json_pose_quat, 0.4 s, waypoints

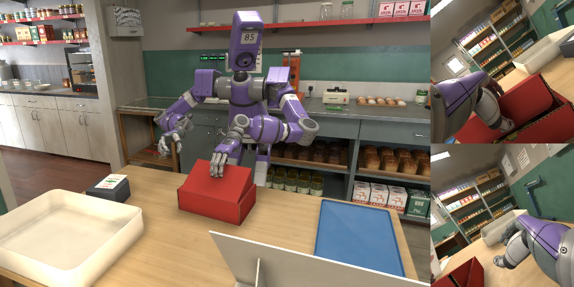R 538 -181 151, 72 56 -42, 67 -73 17, 32, tips 15 23 124, 21 70 126, 4 71 126, -12 71 122. L 629 53 119, 38 -5 -92, -91 12 -39, 61, tips 16 -8 125, 21 -84 125, 3 -83 125, -13 -81 121. Base. Camera 1509 365 580, -88 -32 -34, -33 94 -3
{"right": {"position": [0.538, -0.181, 0.151], "rotation": [0.127, -0.767, -0.348, -0.525], "gripper": 0.032, "thumb": [0.015, 0.023, 0.124], "index": [0.021, 0.070, 0.126], "middle": [0.004, 0.071, 0.126], "ring": [-0.012, 0.071, 0.122]}, "left": {"position": [0.629, 0.053, 0.119], "rotation": [0.130, -0.646, 0.737, -0.147], "gripper": 0.061, "thumb": [0.016, -0.008, 0.125], "index": [0.021, -0.084, 0.125], "middle": [0.003, -0.083, 0.125], "ring": [-0.013, -0.081, 0.121]}, "base": [0.000, 0.000, 0.000]}

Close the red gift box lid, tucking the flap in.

{"right": {"rotation": [0.127, -0.767, -0.347, -0.525], "ring": [-0.012, 0.070, 0.121]}, "left": {"position": [0.626, 0.049, 0.117], "rotation": [0.092, -0.656, 0.742, -0.104], "gripper": 0.062, "thumb": [0.015, -0.007, 0.124], "index": [0.021, -0.085, 0.125], "middle": [0.003, -0.085, 0.125]}}
